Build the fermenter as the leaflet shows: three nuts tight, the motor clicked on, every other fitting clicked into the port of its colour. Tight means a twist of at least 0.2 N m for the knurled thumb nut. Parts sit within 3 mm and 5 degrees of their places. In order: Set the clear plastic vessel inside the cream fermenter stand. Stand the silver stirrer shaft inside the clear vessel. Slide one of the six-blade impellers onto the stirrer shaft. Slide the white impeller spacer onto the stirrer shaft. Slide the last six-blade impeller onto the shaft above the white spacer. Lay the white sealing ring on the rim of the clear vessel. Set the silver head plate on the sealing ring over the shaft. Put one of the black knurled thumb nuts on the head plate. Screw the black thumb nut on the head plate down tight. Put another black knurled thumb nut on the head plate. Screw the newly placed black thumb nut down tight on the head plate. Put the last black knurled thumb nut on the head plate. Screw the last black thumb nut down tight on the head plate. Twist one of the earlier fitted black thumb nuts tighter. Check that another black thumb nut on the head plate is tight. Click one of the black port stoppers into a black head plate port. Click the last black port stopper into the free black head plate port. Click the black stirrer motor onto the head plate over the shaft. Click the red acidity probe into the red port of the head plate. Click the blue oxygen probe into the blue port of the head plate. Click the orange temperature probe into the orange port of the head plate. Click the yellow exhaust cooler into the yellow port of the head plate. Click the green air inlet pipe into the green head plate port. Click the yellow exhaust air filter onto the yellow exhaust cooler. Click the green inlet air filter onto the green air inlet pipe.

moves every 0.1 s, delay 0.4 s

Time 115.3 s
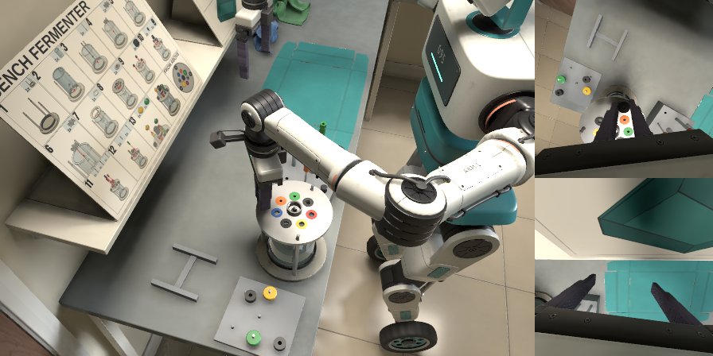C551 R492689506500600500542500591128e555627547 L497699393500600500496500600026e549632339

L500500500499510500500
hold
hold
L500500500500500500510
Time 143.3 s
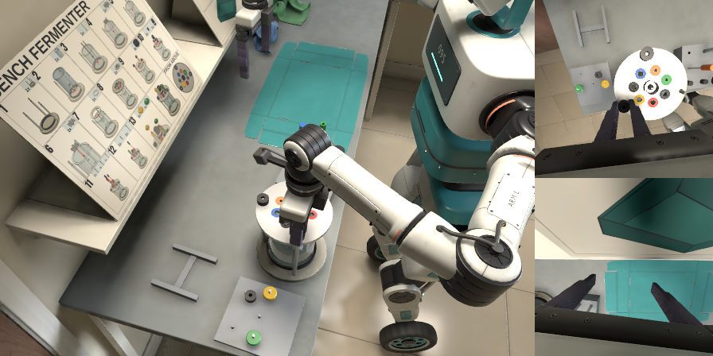C551 R492689506500600500542500591128e555627547 L515697369500600500550500587026e569636318

L500500500499446500500e499496501
L499500500500446500500
L500500500500446500500
L500500500500445500500
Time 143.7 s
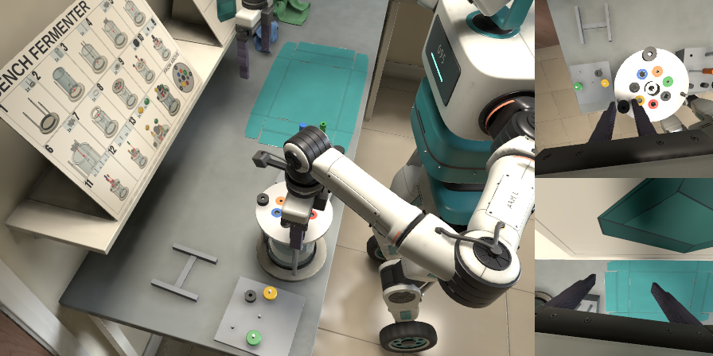C551 R492689506500600500542500591128e555627547 L515699369501600500513500599036e569636318

L500500500499446500500e500498500
L500500500499446500500
L500500500500446501500
L500500500500446501500
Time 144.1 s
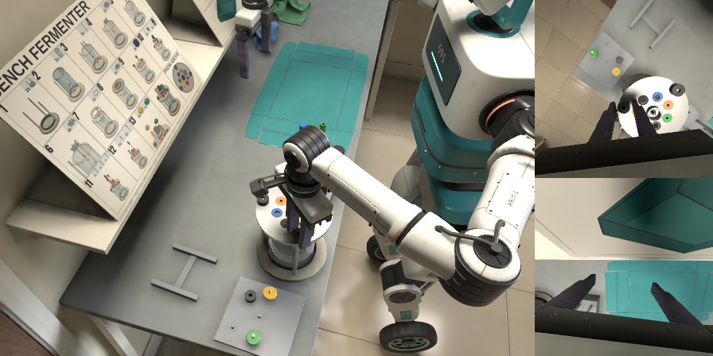C551 R492689506500600500542500591128e555627547 L515698369501600500436501577036e569636318

L500500500500446500500e501496500
L500500500500446500500
L500500500499445500500
L500500500499445500500
